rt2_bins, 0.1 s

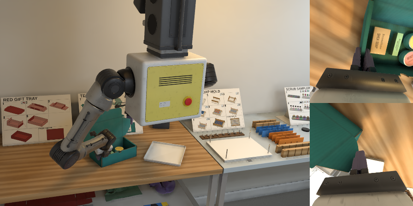R 565 -75 148, -35 24 -91, 70 -57 -42, 0. L 375 182 58, 49 10 -87, 20 -98 0, 9. Base. Camera -1192 662 985, 83 -43 -34, -44 -90 5

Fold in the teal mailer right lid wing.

0 122 126 128 128 128 128 254 128 128 128 128 128 128 239 128 128 128
